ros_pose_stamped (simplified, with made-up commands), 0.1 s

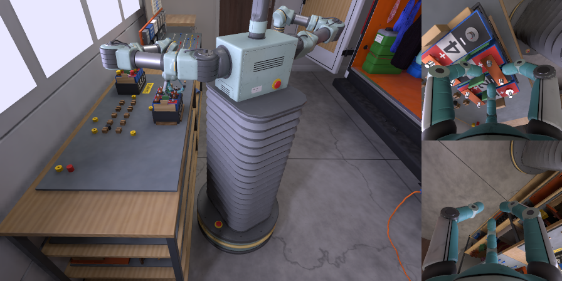R 328 -422 232, 0 0 -100, 33 94 0, 34, tips 0 -25 146, 22 12 147, -22 12 147. L 369 237 142, 0 0 -100, -50 -86 0, 38, tips 0 29 133, 22 -14 132, -22 -14 132. Base. Camera -691 615 729, 67 -39 -64, -50 -87 1
right_pose: {position: {x: 0.3281, y: -0.4216, z: 0.2318}, orientation: {x: -0.167, y: -0.986, z: 0.000, w: 0.001}}
right_gripper: {position: 0.0341}
right_thumb: {thumb_x: 0.0000, thumb_y: -0.0252, thumb_z: 0.1464}
right_index: {index_x: 0.0218, index_y: 0.0125, index_z: 0.1468}
right_middle: {middle_x: -0.0215, middle_y: 0.0124, middle_z: 0.1469}
left_pose: {position: {x: 0.3686, y: 0.2374, z: 0.1422}, orientation: {x: -0.966, y: 0.260, z: -0.001, w: 0.002}}
left_gripper: {position: 0.0377}
left_thumb: {thumb_x: 0.0000, thumb_y: 0.0286, thumb_z: 0.1330}
left_index: {index_x: 0.0219, index_y: -0.0139, index_z: 0.1319}
left_middle: {middle_x: -0.0222, middle_y: -0.0136, middle_z: 0.1320}
base: {forward: 0.0000, left: 0.0000, turn_left: 0.000}

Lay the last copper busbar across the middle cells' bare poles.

right_pose: {position: {x: 0.3283, y: -0.4214, z: 0.2318}, orientation: {x: -0.167, y: -0.986, z: 0.000, w: 0.001}}
right_gripper: {position: 0.0346}
right_thumb: {thumb_x: 0.0000, thumb_y: -0.0249, thumb_z: 0.1464}
right_index: {index_x: 0.0222, index_y: 0.0131, index_z: 0.1468}
right_middle: {middle_x: -0.0222, middle_y: 0.0129, middle_z: 0.1470}
left_pose: {position: {x: 0.3685, y: 0.2376, z: 0.1441}, orientation: {x: -0.965, y: 0.261, z: 0.000, w: 0.001}}
left_gripper: {position: 0.0442}
left_thumb: {thumb_x: 0.0000, thumb_y: 0.0285, thumb_z: 0.1330}
left_index: {index_x: 0.0282, index_y: -0.0148, index_z: 0.1329}
left_middle: {middle_x: -0.0267, middle_y: -0.0138, middle_z: 0.1329}
